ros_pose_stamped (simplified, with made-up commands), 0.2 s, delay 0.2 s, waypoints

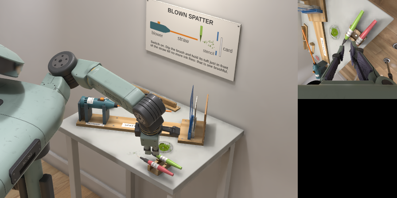R 500 -325 92, 50 7 -87, -86 -12 -50, 18. Base. Camera -648 -603 956, 84 21 -50, 26 -97 2
pose: {position: {x: 0.5001, y: -0.3253, z: 0.0917}, orientation: {x: -0.727, y: 0.636, z: -0.170, w: 0.195}}
gripper: {position: 0.0176}
base: {forward: 0.0000, left: 0.0000, turn_left: 0.000}

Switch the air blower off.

pose: {position: {x: 0.5548, y: -0.2589, z: 0.1217}, orientation: {x: -0.862, y: 0.445, z: -0.189, w: 0.149}}
base: {forward: 0.0002, left: -0.0003, turn_left: 0.000}
